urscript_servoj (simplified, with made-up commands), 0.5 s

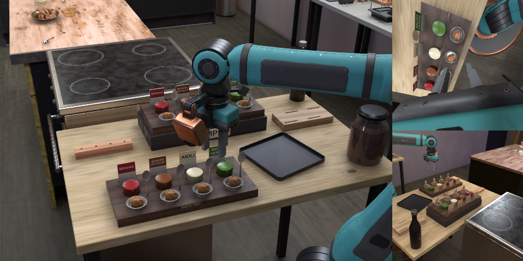R joints -45 -30 122 0 88 -70, 269 206 980, 0 0 -100, -91 -42 0, 40. Camera -599 651 1587, 79 -36 -50, -42 -91 0
servoj([-0.7809, -0.5207, 2.1273, -0.0032, 1.5369, -1.2257])
rq_move(162)

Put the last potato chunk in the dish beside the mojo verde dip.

servoj([-0.8707, -0.4796, 2.0724, 0.0042, 1.5494, -0.7510])
rq_move(0)
